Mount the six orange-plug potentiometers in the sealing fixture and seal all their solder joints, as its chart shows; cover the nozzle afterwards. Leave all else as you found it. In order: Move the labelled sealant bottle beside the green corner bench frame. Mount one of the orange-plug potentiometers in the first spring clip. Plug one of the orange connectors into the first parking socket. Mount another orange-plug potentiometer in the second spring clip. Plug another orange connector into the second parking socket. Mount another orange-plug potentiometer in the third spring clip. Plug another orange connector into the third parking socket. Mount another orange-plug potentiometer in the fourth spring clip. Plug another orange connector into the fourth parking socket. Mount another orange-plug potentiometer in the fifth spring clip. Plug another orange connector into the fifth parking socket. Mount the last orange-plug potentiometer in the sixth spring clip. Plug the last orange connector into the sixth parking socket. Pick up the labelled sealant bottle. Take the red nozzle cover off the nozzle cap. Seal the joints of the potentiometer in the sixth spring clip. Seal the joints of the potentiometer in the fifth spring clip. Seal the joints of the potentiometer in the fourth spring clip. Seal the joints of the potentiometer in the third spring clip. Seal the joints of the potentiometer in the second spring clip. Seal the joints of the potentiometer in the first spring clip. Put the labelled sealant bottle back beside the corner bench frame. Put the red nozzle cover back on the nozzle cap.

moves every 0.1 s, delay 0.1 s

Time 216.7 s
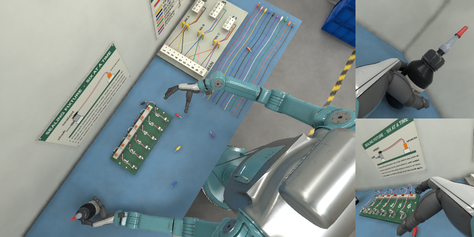C578 R499756321451550429418500557096t515488623i521605624m504606626e611737321 L400768203427506568568500573083t515497624i521394624m504404625e519746186

Lt500493500m500505500
Lt500494500m500505500
Lt500495500m500505500
Lm500505500
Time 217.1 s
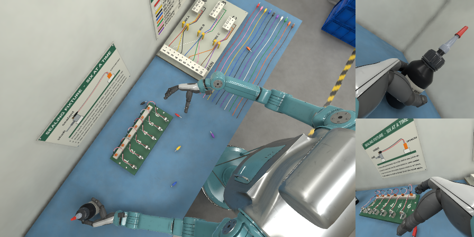C578 R499756321451550429418500557096t515488623i521605624m504606626e611737321 L400768203427506568568500573071t515489624i521394624m504411625e519746186

Lt500497500m500505500
Lm500505500
Lt500498500m499500500
Lt500498500m500499500
Lm500499500
